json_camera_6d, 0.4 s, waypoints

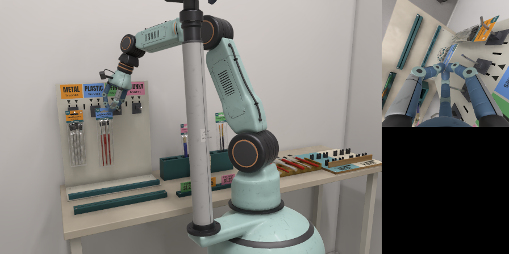R -309 -73 1218, -38 91 16, -36 -31 88, 0, tips 0 -8 146, 6 3 146, -5 3 146. Base. Camera 1410, -1 -98 -20
{"arm": {"position": [-0.309, -0.073, 1.218], "rotation": [-0.852, -0.277, -0.444, -0.359, -0.308, 0.881], "gripper": 0.000, "thumb": [0.000, -0.008, 0.146], "index": [0.006, 0.003, 0.146], "middle": [-0.005, 0.003, 0.146]}, "base": [0.000, 0.000, 0.000]}

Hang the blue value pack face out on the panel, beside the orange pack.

{"arm": {"position": [-0.329, -0.074, 1.221], "rotation": [-0.849, -0.283, -0.445, -0.358, -0.310, 0.881], "gripper": 0.001, "thumb": [0.000, 0.004, 0.139], "index": [-0.009, -0.005, 0.135], "middle": [0.010, -0.006, 0.135]}, "base": [0.000, 0.000, 0.000]}
